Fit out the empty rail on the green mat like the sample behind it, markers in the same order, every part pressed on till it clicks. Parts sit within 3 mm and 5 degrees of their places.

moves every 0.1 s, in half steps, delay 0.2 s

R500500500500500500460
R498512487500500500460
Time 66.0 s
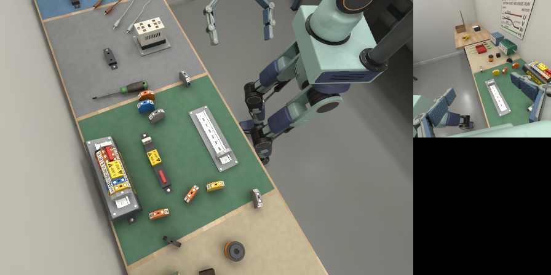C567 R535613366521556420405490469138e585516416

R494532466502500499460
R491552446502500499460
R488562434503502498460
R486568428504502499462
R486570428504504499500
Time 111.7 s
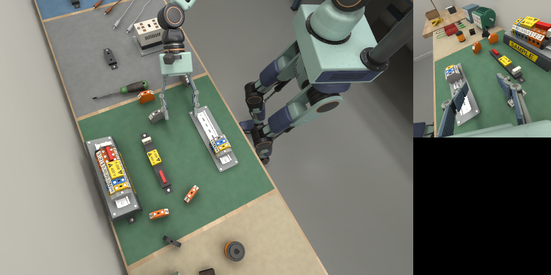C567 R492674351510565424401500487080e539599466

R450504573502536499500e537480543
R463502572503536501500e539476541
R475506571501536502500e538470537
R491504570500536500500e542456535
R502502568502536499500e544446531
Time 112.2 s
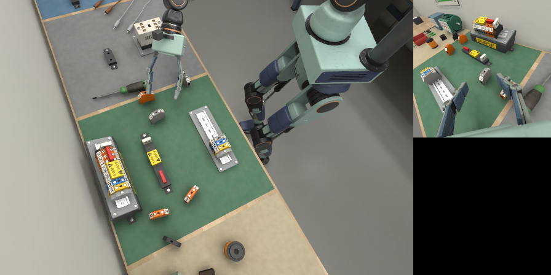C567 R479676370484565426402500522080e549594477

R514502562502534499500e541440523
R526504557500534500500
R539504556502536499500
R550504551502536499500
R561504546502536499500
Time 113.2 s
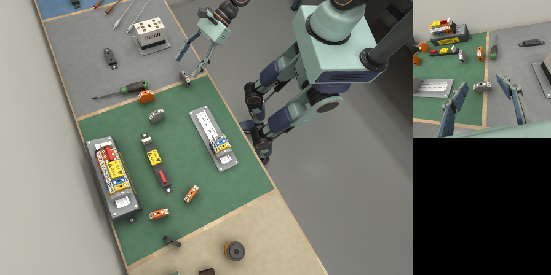C567 R504677399442567453437500578080e566559477

R505502508500502500500e504498502
hold
hold
hold
hold
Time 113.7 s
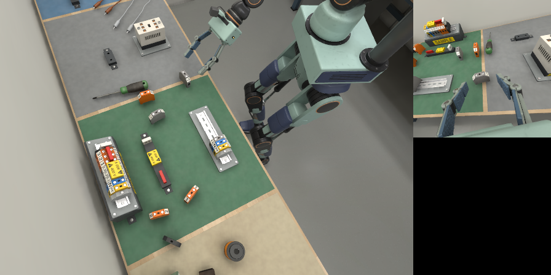C567 R507678401440567456441500580080e567558478

R492518491
R484538482
R477550476502498499500
R477550476
R482540480
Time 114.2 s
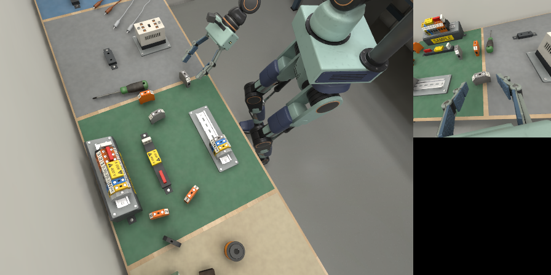C567 R504685398440567455440500580080e560565476

R488526489
hold
R499502498
R500500500500500500463
hold
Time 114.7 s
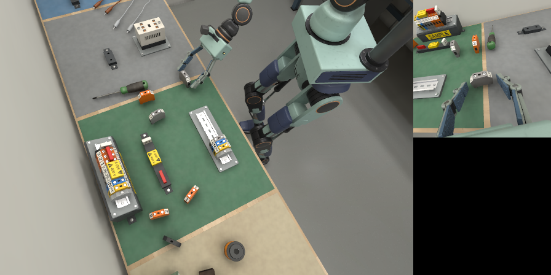C567 R501691395441567456440499580080e554571475

hold
hold
hold
hold
hold
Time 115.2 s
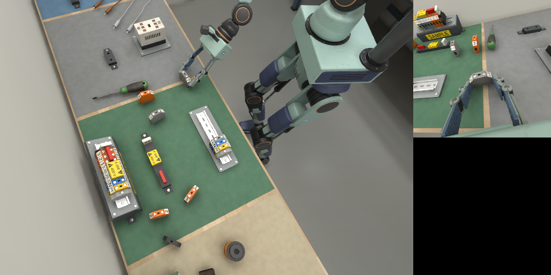C567 R501691395441567456440500580055e554571475

hold
R497470499500498500500
R493440500500494500500
R478424500500482500500
R468426495498470501500
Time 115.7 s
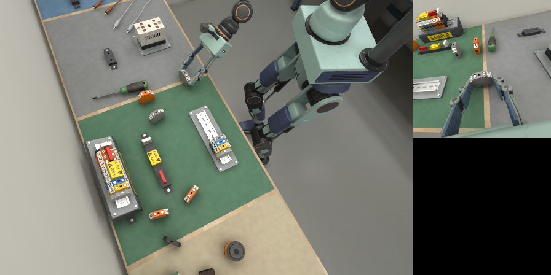C567 R500684395442567455438499579055e557565474

R472440480497464499500
R483460463498462501500
R492480451498464501500
R497492445498464501500
R503500443498464501500
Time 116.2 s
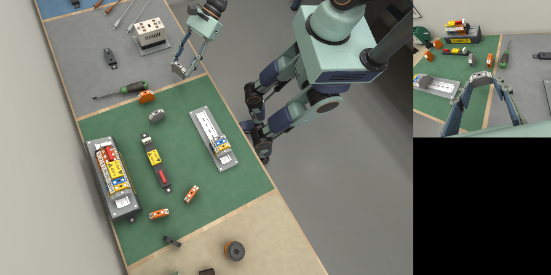C567 R494671388460567438416500555055e566566481

R508500440500464500500
R513500439500464500500e468558499
R517500439498464501500
R522502438498464501500
R527500435500464500500
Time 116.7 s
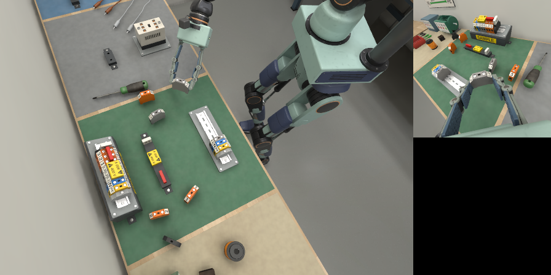C567 R497670372483567428403500523055e558581482

R533500433500464500500
R538500434500464500500
R546500432498464501500e456536462
R549504432500464500500e457536459
R555516438500464500500e457532452
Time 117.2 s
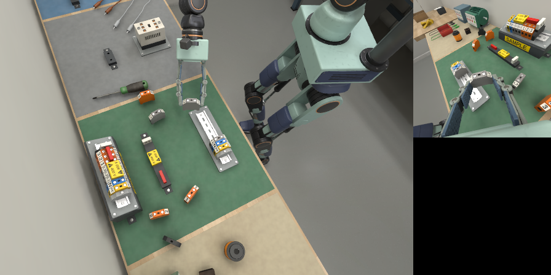C567 R507671354509567426401500488055e546591473

R559530440500464500500e457536449
R559546455499466498500
R554558469500468500500
R532550484500482500500
R512532490500494500500
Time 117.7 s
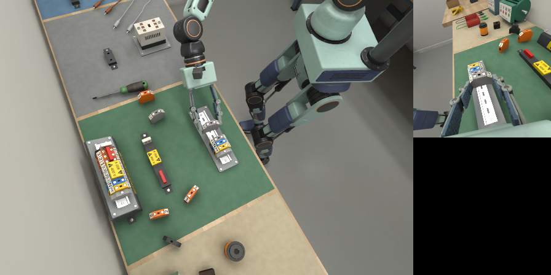C567 R522680340533567433410500456055e535602460

R502514496
R500504500
hold
hold
hold
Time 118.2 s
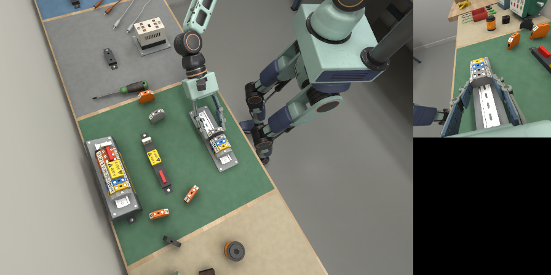C567 R523685339535567434411500453055e534604458

R504502495501500502500
R506504491
R505506492
R501508497
R500510500
R502510499
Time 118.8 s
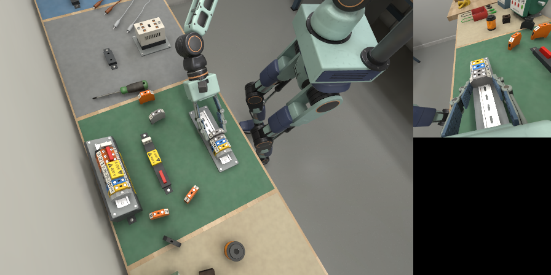C567 R524686338534567435412500453055e533604457

R501510497
R501512497
R502514499
R502518499
R502522499
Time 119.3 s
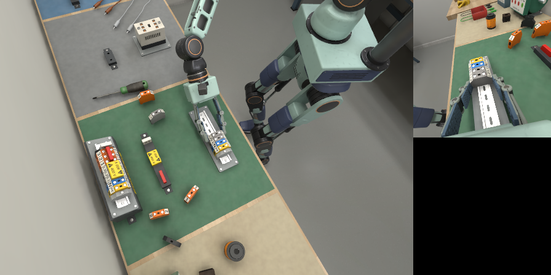C567 R524688337534567434411500453055e533606456

R502526496
hold
hold
R502510499
R500498500
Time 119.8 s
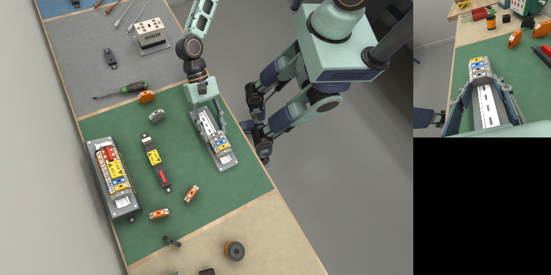C567 R524688337535566433412500453055e533607456

R500496500
hold
hold
R500496500503500501525
hold
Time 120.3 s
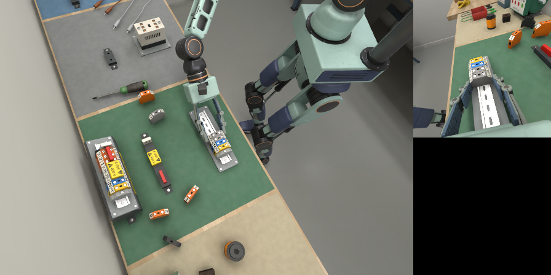C567 R524688337535567434411500453055e533606457

hold
R498500501
Re501504502
hold
hold
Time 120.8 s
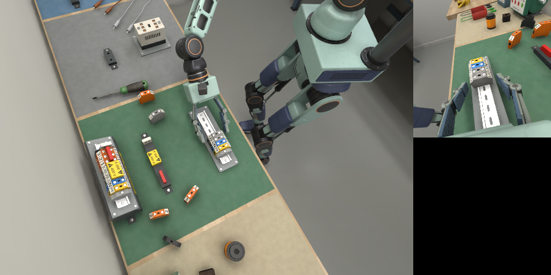C567 R524687337534567435411500453080e533605456

hold
R497470507
R494440513
R490430521e514464525
R486438526e516470525
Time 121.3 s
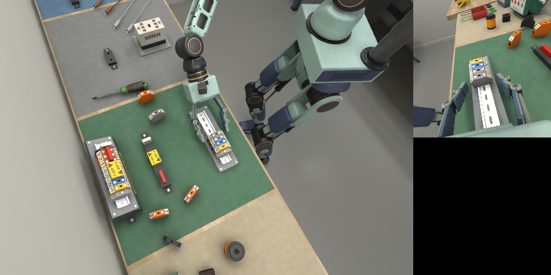C567 R524683338534568435411500454080e534600458

R490466518e510486515
R498490504e504498507
R501498497e499500498
hold
B501499500
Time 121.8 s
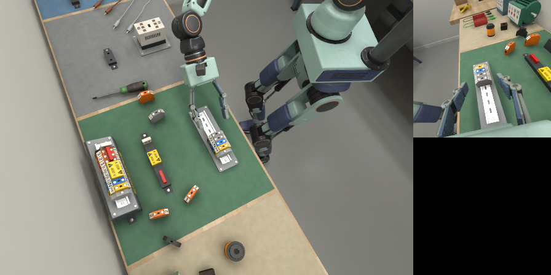C567 R522672342534568435411500454080e536596461

B508496500
B520489500
B533481501
B543476501
B546474501
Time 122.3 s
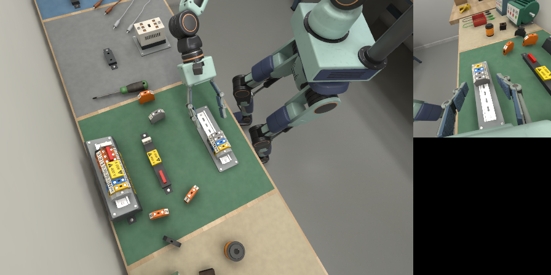C567 R516672344534568435411500454080e528596465

B543476500
B535480500
B522488500
B508495501
hold
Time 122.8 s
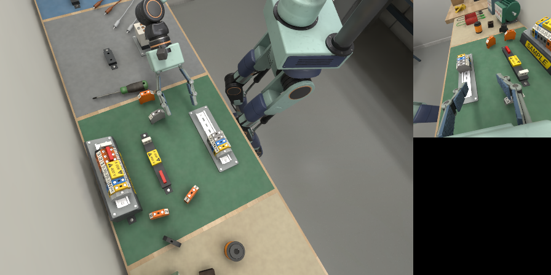C567 R492673355535567435412500453080e506596474

hold
hold
hold
hold
R478506507500498500500
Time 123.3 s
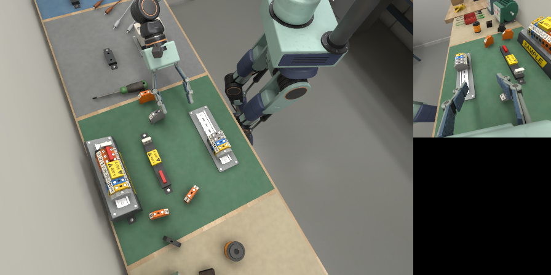C567 R492673355535568435412500453080e506596474

R452512515499494498500
R432516520496490498500
R424520523496486498500e484548468
R424520523497486499500e477546458
R432520520497488499500
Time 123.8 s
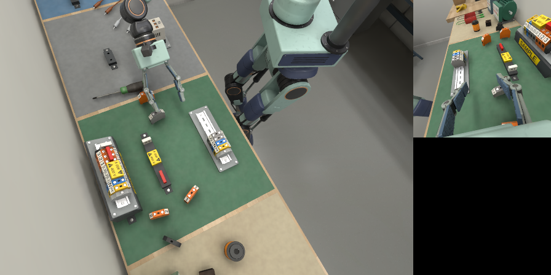C567 R481675358539566436415500448080e503604469

R452514515
R471504507500498500500
R488504503
hold
hold
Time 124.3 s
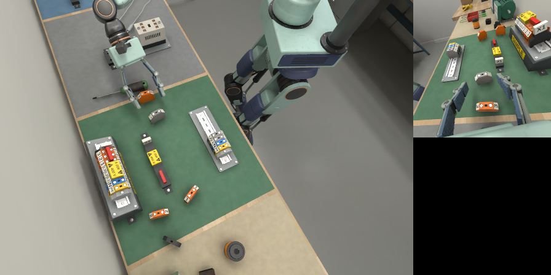C567 R468678362545564438419500442080e500609462

hold
hold
R508516490500498500500
R513534480
R517548472
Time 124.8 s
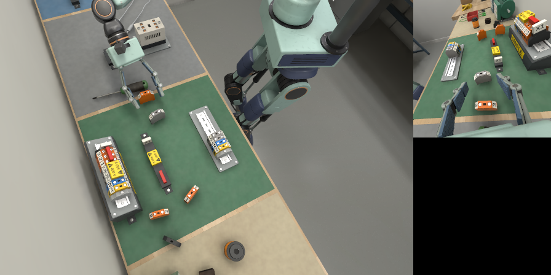C567 R468679362545564438419500441080e500610461

R519548474e502534489
R516538480e502528492
R510524486
R505510492
hold
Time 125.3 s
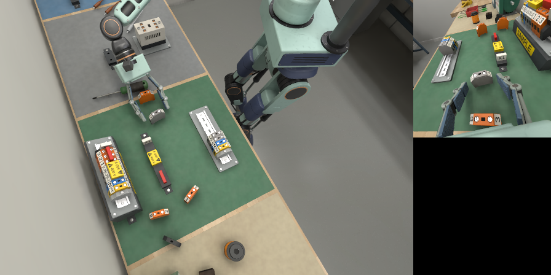C567 R472690355545564438419500441080e499616458

hold
R500500500500500500463
hold
hold
hold
hold
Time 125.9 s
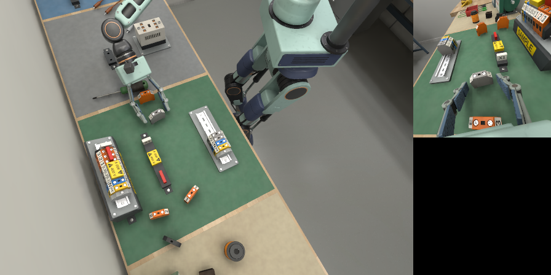C567 R472690355545564438419500441069e499616457

hold
hold
hold
hold
hold
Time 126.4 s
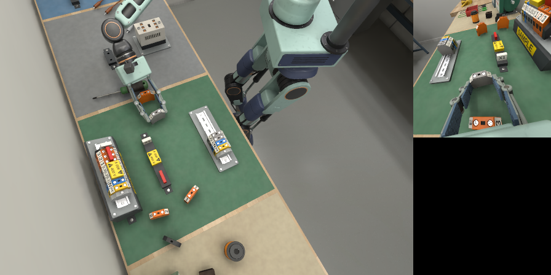C567 R472690355545564438419500441055e499616457

R498474501
R501444502
R512422500500502500500
R526416495498504501500e512454537
R554434491500506500500
R578464487499506498500
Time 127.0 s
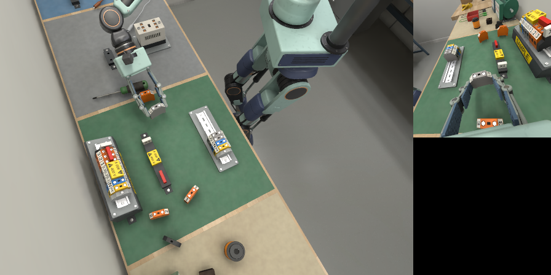C567 R475675355543565437418499443055e500606463

R593484485499506498500
R597494484499506498500e520480537
R596498483499506498500
R594500484500506500500
R593506485500506500500e507470507
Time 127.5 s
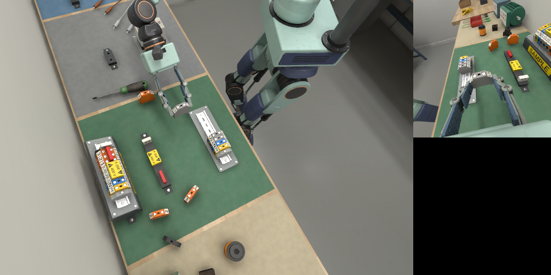C567 R500671351539565434414499448055e505598473

R588516481500506500500e501480497
R570536478499506498500e491496482
R550552477501504497500e483512473
R522546483
R510530489
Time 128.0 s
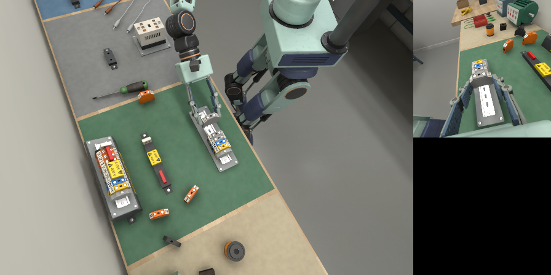C567 R520678345536565432412500453055e504594471

R502514496501500502500
R500504500
hold
hold
hold
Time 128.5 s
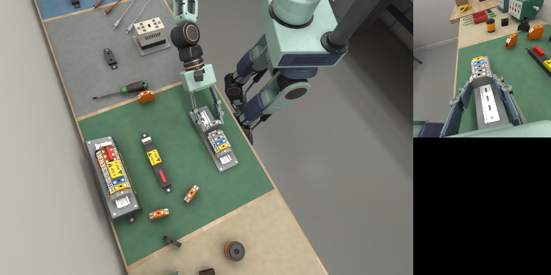C567 R521682344535565433412500453055e503595468

R501506494
R503514491
R502516489
R503514491
R503512493
R502510496
R502508499
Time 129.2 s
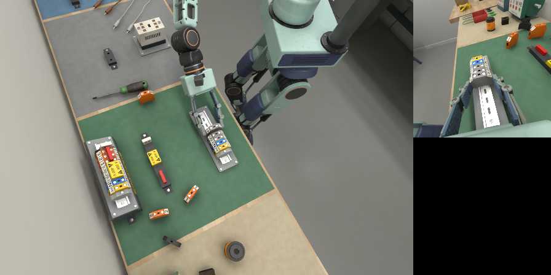C567 R522686342535565433412500453055e501597465

R500510500
R500512500
R502512499
R500514500
R500520500503500501500
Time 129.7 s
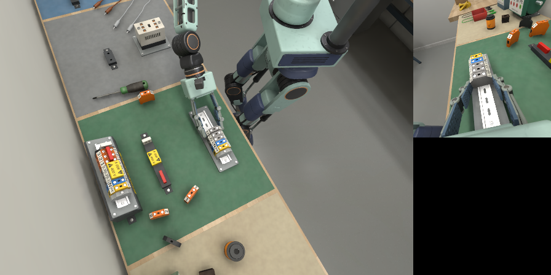C567 R523688341536565432412500453055e501599464

R500524500
R502526499
R502526499
hold
hold
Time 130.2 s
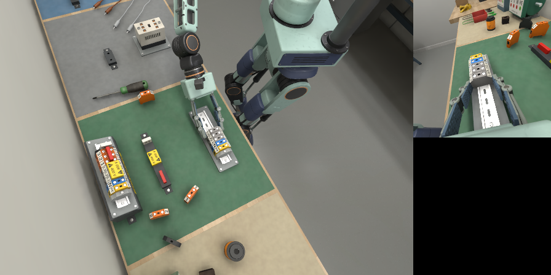C567 R522689341536564432412499453055e501601465

R500510500
R500498500e496480491
R500496500e497486492
hold
hold
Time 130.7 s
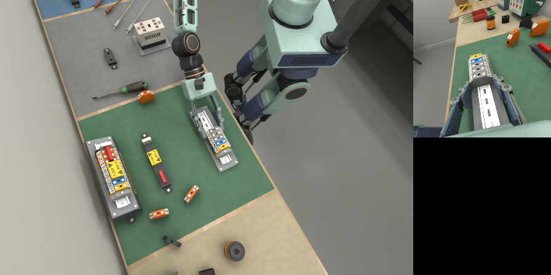C567 R522688341536565432412500453055e501600464

hold
R498496501503500501525
hold
hold
hold
hold
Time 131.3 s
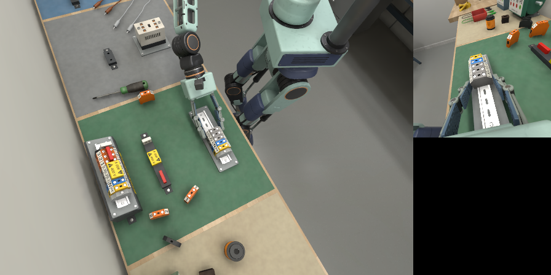C567 R522688341535565433411500453070e500598464

hold
hold
hold
R497470507
R492440510500498500500
R484422501500492500500
